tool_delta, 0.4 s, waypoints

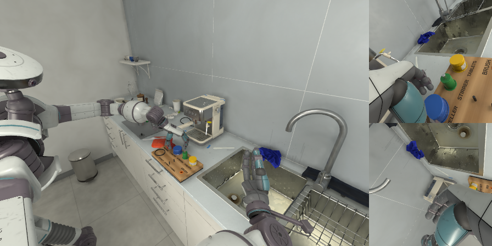R 219 372 465, 9 -70 70, 3 71 71, 36, tips 21 30 153, 34 86 155, 9 86 155. L -78 617 892, 0 100 0, -100 0 -7, 73, tips 22 -11 153, 34 -105 154, 9 -105 154. Base. Camera 696, -2 45 89, 100 5 0

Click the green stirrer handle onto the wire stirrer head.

R500500500t500500500m500500500 L500500485500500500497t500499500i500501500m500502500 B500500500
